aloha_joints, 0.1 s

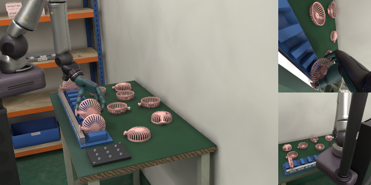R joints 45 37 4 144 30 -43 -70, 238 -267 886, -40 -53 -75, 91 -33 -25, 89, tips 15 -6 125, 21 98 126, 4 97 125, -12 96 122, -28 96 107. Torso joints 734. Base. Camera -436 -1461 1408, 58 74 -32, 77 -63 -5
[0.777, 0.643, 0.070, 2.517, 0.529, -0.756, -1.225, 0.92, 0.015, -0.006, 0.125, 0.021, 0.098, 0.126, 0.004, 0.097, 0.125, -0.012, 0.096, 0.122, -0.028, 0.096, 0.107, 0.734, 0.000, 0.000, 0.000]

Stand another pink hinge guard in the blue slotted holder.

[0.774, 0.670, 0.073, 2.514, 0.524, -0.784, -1.213, 0.77, 0.015, 0.005, 0.127, 0.020, 0.094, 0.127, 0.004, 0.094, 0.125, -0.012, 0.096, 0.122, -0.028, 0.097, 0.106, 0.734, 0.000, 0.000, 0.000]
